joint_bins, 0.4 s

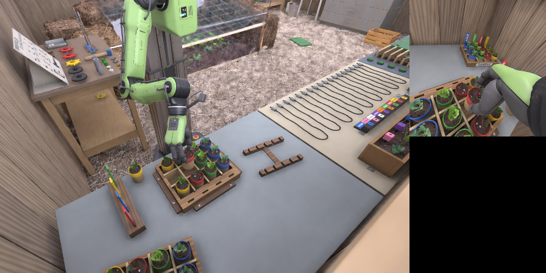R joints 9 28 109 -91 71, 510 -366 948, 21 11 -97, 44 -90 -1, 40, tips 15 19 124, 24 74 125, 7 74 125, -10 42 57. Torso joints 785. Base. Camera 892 -649 1485, -52 50 -69, 71 71 -2

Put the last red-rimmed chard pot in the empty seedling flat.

127 128 124 134 126 67 128 128 128 128 128 128 128 128 128 128 128 128 128 128 128 128
